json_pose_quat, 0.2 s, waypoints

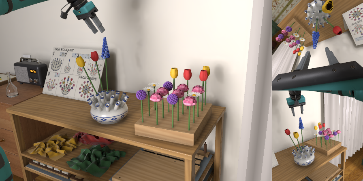R 234 522 421, 38 32 -87, -81 57 -15, 50. Base. Camera 740 -611 570, -28 90 -34, 96 28 -6
{"arm": {"position": [0.234, 0.522, 0.421], "rotation": [0.254, -0.463, 0.848, 0.053], "gripper": 0.050}, "base": [0.000, 0.000, 0.000]}

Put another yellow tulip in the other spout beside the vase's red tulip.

{"arm": {"position": [0.355, 0.547, 0.403], "rotation": [0.231, -0.453, 0.860, 0.052]}}
